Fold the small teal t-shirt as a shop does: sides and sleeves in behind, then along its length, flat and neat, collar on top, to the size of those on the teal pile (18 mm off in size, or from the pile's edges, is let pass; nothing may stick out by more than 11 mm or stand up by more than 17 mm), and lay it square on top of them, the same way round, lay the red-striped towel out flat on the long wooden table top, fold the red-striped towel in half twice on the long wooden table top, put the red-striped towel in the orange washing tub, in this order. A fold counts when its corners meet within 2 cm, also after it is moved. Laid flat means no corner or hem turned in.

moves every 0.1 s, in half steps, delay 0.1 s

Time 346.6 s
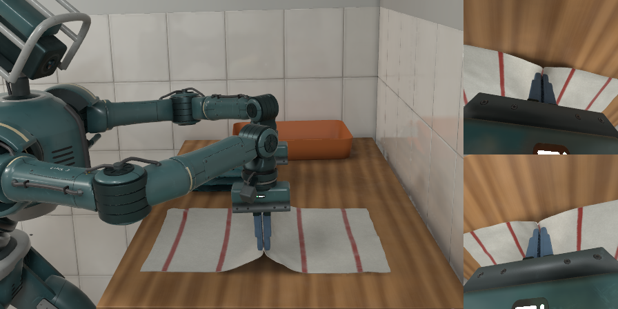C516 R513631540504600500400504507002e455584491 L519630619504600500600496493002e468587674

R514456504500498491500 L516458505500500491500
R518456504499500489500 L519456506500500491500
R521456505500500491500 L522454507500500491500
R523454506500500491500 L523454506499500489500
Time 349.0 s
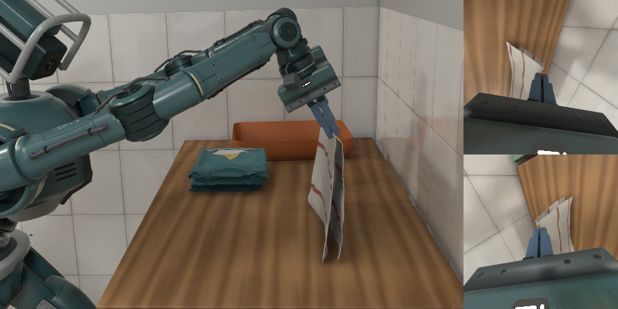C516 R549577548547588497412547506002e460557522 L555576626547588496588453493002e469561658

R523476501500500491500 L524476503500500491500
R522478504500500491500 L522478502501500493500
R518482504499502494500 L519482501501498493500
R512490501 L512488501
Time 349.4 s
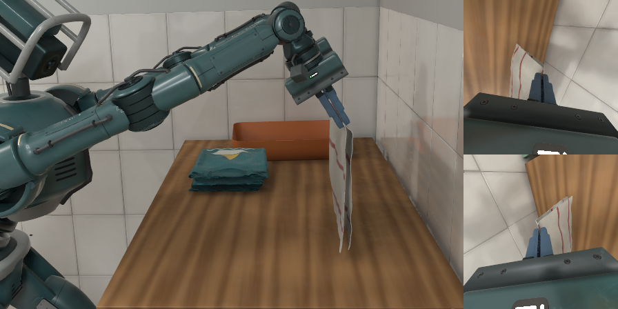C516 R554572548552586497415552506002e459555530 L560571626551586496586449493002e469558652

R504494500499500498500 L504496500499500498500
L500500500
hold
hold
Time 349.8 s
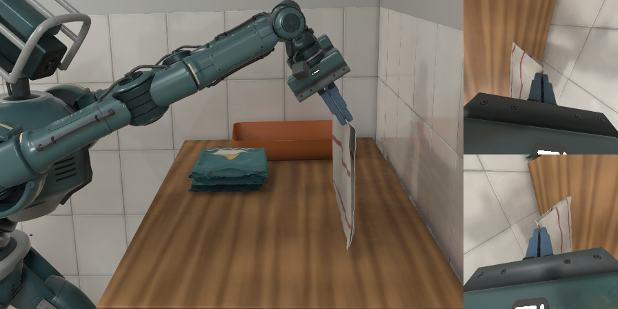C516 R555571548552585496415553506002e458554538 L561570626553585496585447494002e468557650

hold
hold
hold
hold
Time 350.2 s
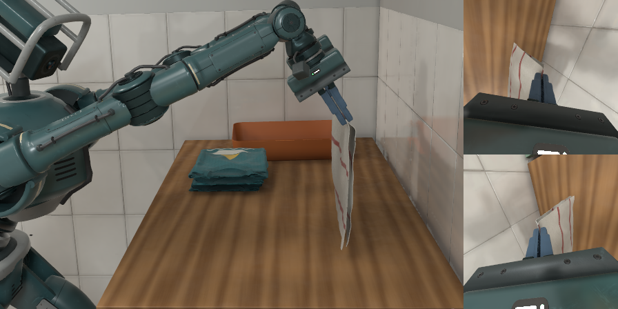C516 R555571548552585496415553506002e458554538 L561570627552585496585447494002e468557651

hold
hold
R500500500
hold
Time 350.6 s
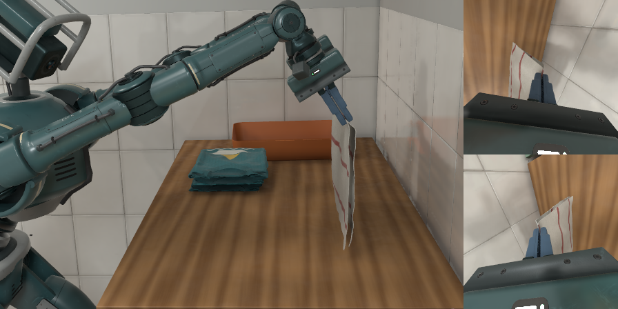C516 R555571548552585496415552506002e458554538 L561570627552585496585447494002e468557651

hold
hold
hold
hold
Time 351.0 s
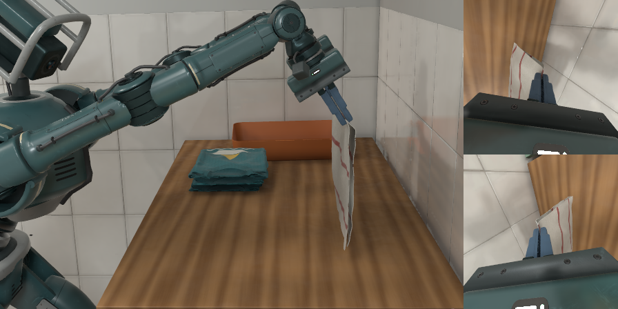C516 R555571548552585496415552506002e458554537 L561570627552585496585447494002e468557651

hold
hold
hold
hold
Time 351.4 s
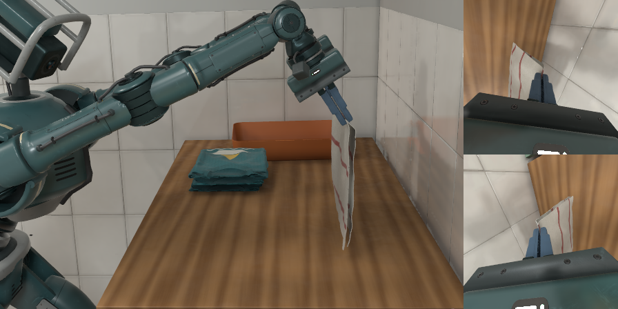C516 R555571548552585496415552506002e458554537 L561570627552585496585447494002e468557651

hold
hold
R498510501 L497510499
R494520501 L491520500
R488528499 L488528502
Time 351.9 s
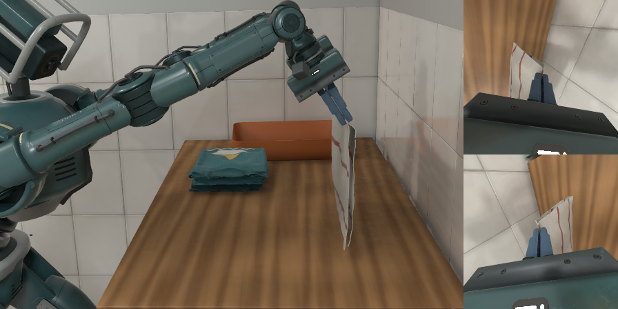C516 R555572549552585496415553506002e459554534 L560571626553585496585447494002e469558652

R484528504 L483526502e497514545
R480526504 L479524502500500500500
R474524503 L473522501
R467520502 L467522502
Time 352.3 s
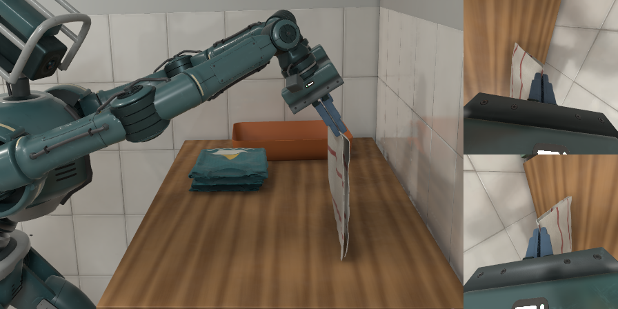C516 R552578549553585496415553506002e460558520 L557576627553585496585447494002e468562661

R462520502 L462520502
R458520502 L459520504
R456524503500500500500 L456522503
R458526502 L456526503
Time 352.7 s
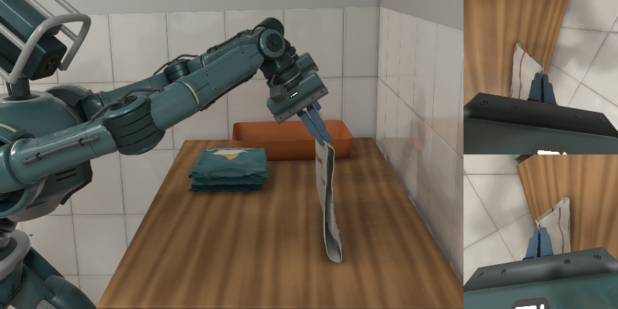C516 R544582550553585496415553506002e458561509 L550581627553585496584447494002e466565671

R458530502 L458530502
R458532502500500500500 L459532504500500500500
R459536504 L458536502
R459538504 L456538503
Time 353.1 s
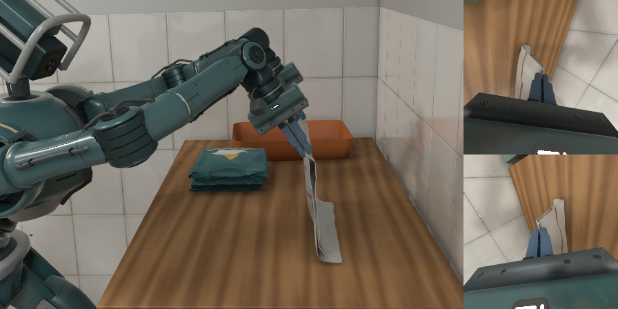C516 R535588550553585496416553506002e456563500 L541587628553585496584447494002e463570680

R458538502499500498500 L456538503500500500500
R456540503 L456540503e481514533
R456542503 L458540502499500498500
R458542502 L458542502
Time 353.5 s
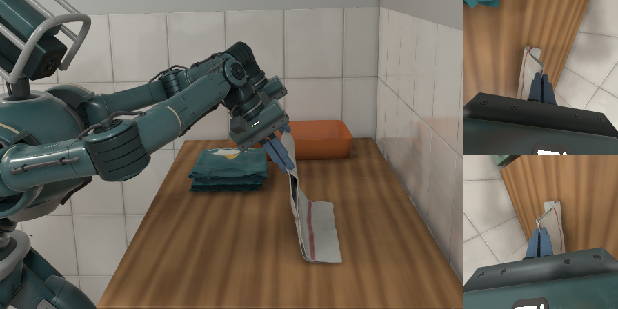C516 R526596551554584496416554506002e454567493 L531595629554584496584446494002e459574687

R458542502502500499500 L457542505
R456542503 L456542503
R458542502499500498500 L456542503501500497500
R458542502 L458542502
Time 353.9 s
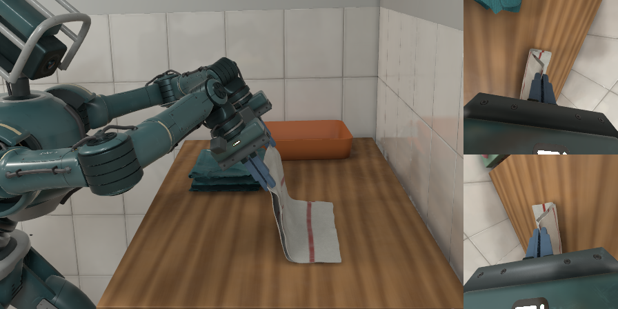C516 R517605552555584497417555506002e452571488 L522604629554584496584446494002e455578694

R459544504499500498500 L458542502
R461542503501502497500 L458542502499500498500
R461544503 L459542504
R461542503499500498500 L461542503499500498500
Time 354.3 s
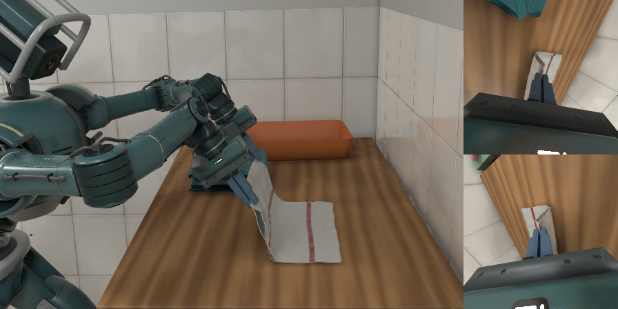C516 R508614552556583496417556506002e450575485 L514613630556583496583444494002e451582699

R462540502498500496500 L462540502
R464538501 L462538502501500497500
R464538501501500497500 L463536504
R465536503 L465536503501500497500
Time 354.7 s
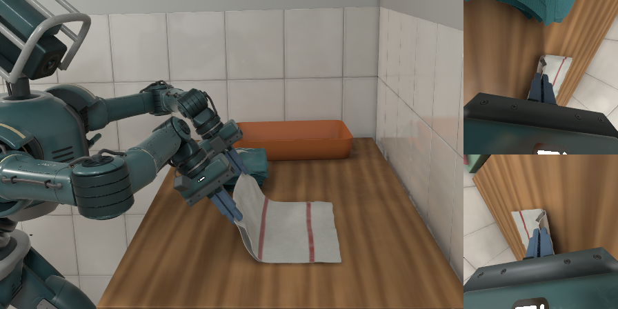C516 R500623553558582495419558506002e449579483 L505621630557582496582443494002e447586702

R465536503499500498500 L467536502e483504516
R468532504499500498500 L469532501499500498500e483506516
R470530503498500496500 L470528503498500496500
R471528502 L470528503
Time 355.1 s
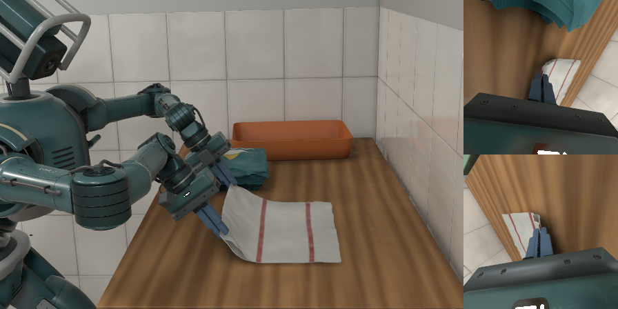C516 R493630553559581496419559506002e449583482 L498629631559581496581441494002e444588705

R473528501501500497500 L471526502501500497500
R476526502501500497500 L473524501
R476524502 L476524502501500497500
R477520503499500498500e503504501 L479520502
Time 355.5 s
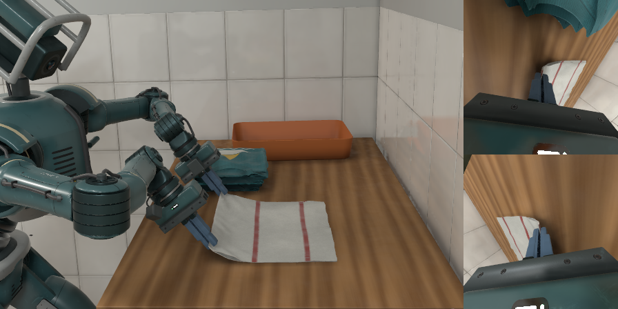C516 R487636554560580495421561506002e449586481 L492634631560580496580440494002e441590707

R480516501 L480518501499500498500
R489510501
L496504500
hold
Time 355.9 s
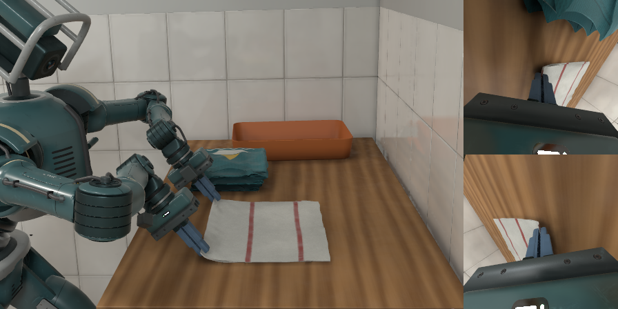C516 R483639554561579495421561506002e449587482 L489638632561579496579439495002e439592708

hold
R500498500500498500511 L500498500501500502511
R500496500501498502514 L500496500501502502514
R499494498 L502494499500502504500
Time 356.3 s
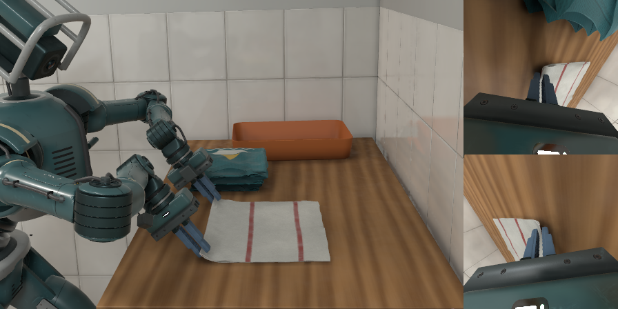C516 R483639554561579496421561505012e449587482 L488638632561580496579439494011e439592708

R500494500500500504500 L500496500500500504500
R497498499501500506500 L497498499501500506500
R494500501500500509500 L494498501500500509500
R487498500501500511500 L488498502501500511500
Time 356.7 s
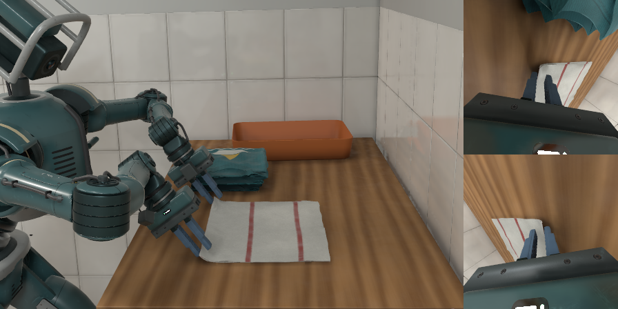C516 R483639554558581496419558506016e448586481 L488637632557582496582443493016e440591708

R481496503500500513500 L481498503500500513500
R478494501501500515500 L478494501501500515500
R476490502501500518500 L478490501501500518500
R478480501501500520500 L478480501501500520500
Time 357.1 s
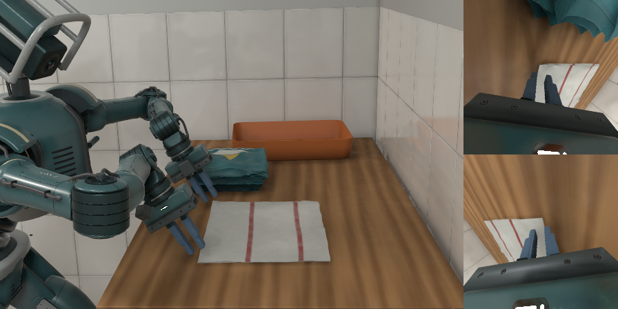C516 R478637554549587497413549506016e448585481 L484636632549587496587451493016e440590708

R483468502501500520504 L483466502501500520504
R492454502502500517500 L493454499502500517500
R501448502501498515500 L504448498501502515500
R504456503498488513500 L520456491506512511500
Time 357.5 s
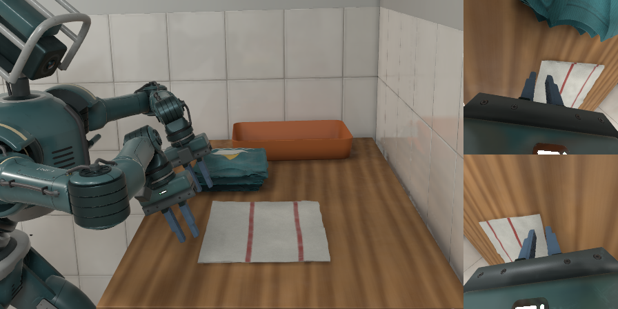C516 R476630555537593498407537506020e448581481 L481628632537593497593463492020e442586706

R507470508494478510500 L535468486507522505500
R507478510491472509500 L544474481510528501500
R507480512490470507503 L544478481510528501503e530484472
R505480513492470507500 L543478479510528501500e531484470
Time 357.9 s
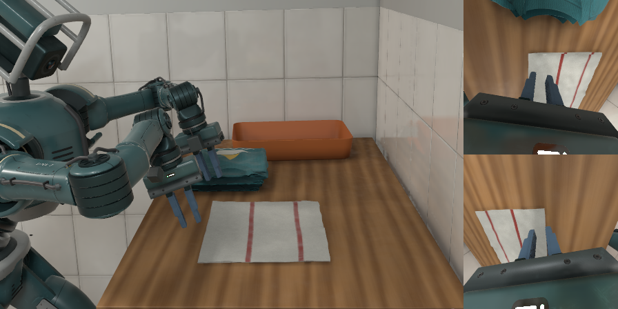C516 R477623556530595499405530490020e449577482 L488621629533595497591468476020e447583702

R508482514492472507503 L541480478510528501500e530488470
R508484514493472508500 L542484477510528501500e528488471
R507486517493472508500 L544486476510528501503
R508490519493472508500 L541490475508528502500
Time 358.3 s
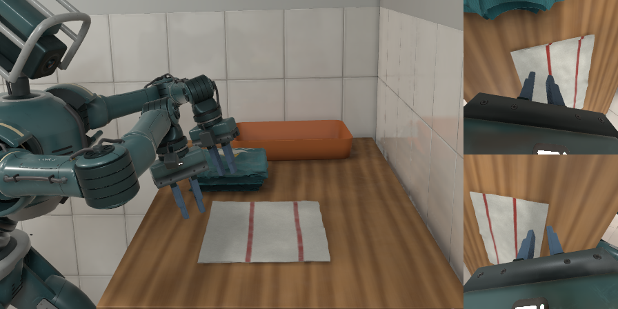C516 R478620559525597500408524468025e451575485 L497617624530595498585472455026e454580696

R508494519492472507500 L540494476507528501500
R508498519494472506500 L540498476507528501500
R508500519497472506503 L541500475507528501500
R509500520497472506500 L540500474507528501500
